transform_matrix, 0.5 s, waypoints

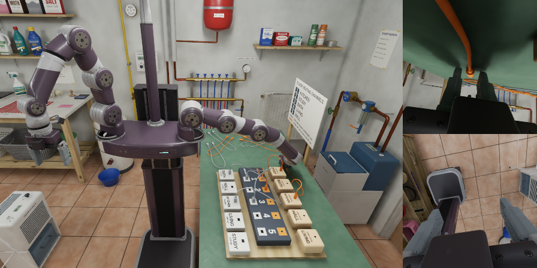R 284 -323 319, 0 0 -100, 0 -100 0, 94. L -147 746 21, -74 13 -65, -17 -99 0, 27. Base. Camera 971 233 823, -88 0 -48, 0 100 1
right matrix: 1.000 0.000 0.001 0.284 0.000 -1.000 -0.002 -0.323 0.001 0.002 -1.000 0.319; gripper: 0.094
left matrix: 0.645 -0.171 -0.744 -0.147 -0.109 -0.985 0.132 0.746 -0.756 -0.005 -0.654 0.021; gripper: 0.027
base: 0.000 0.000 0.000

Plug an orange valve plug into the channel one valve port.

right matrix: 1.000 0.000 0.001 0.284 0.000 -1.000 -0.001 -0.323 0.001 0.001 -1.000 0.319
left matrix: 0.646 -0.178 -0.743 -0.148 -0.115 -0.984 0.136 0.746 -0.755 -0.002 -0.656 0.019; gripper: 0.000
